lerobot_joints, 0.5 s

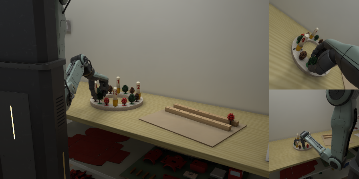R joints -11 -8 120 -24 -73 34, 537 22 74, 13 -4 -99, 91 -39 14, 34, tips 20 29 149, 31 82 150, 9 83 150, -13 52 67. Torso joints 647. Base. Camera -813 -559 506, 93 26 -26, 27 -96 1
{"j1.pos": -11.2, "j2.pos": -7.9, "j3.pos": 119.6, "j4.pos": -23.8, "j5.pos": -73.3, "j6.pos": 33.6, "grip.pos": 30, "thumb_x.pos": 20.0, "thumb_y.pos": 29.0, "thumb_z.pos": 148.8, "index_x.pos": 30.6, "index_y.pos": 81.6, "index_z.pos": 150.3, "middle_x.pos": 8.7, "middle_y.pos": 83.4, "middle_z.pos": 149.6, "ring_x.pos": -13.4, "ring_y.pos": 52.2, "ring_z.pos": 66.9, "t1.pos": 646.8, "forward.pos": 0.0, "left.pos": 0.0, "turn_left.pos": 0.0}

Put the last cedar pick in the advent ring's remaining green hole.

{"j1.pos": -11.2, "j2.pos": -8.4, "j3.pos": 118.0, "j4.pos": -24.1, "j5.pos": -71.5, "j6.pos": 34.5, "grip.pos": 18, "thumb_x.pos": 20.0, "thumb_y.pos": 29.9, "thumb_z.pos": 148.8, "index_x.pos": 30.5, "index_y.pos": 81.1, "index_z.pos": 150.3, "middle_x.pos": 8.7, "middle_y.pos": 83.4, "middle_z.pos": 149.6, "ring_x.pos": -13.3, "ring_y.pos": 52.2, "ring_z.pos": 66.9, "t1.pos": 646.8, "forward.pos": 0.0, "left.pos": 0.0, "turn_left.pos": 0.0}
